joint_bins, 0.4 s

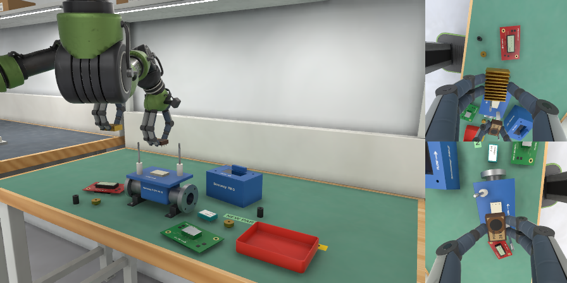R joints -26 0 101 -23 -67 -144, 494 -60 210, 1 0 -100, -99 13 -1, 27, tips 0 -22 145, 12 22 146, -12 22 147. L joints -21 -5 113 -16 -71 -156, 474 104 247, 0 0 -100, 100 5 0, 33, tips 0 25 145, 12 -24 146, -12 -24 146. Torso joints 837. Base. Camera -292 -606 404, 89 42 -21, 42 -91 0

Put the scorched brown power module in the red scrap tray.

144 118 155 117 102 143 24 128 128 128 128 128 128 128 128 128 128 128 128 128 128 128 36 128 128 128 128 128 128 128 128 128 128 128 128 128
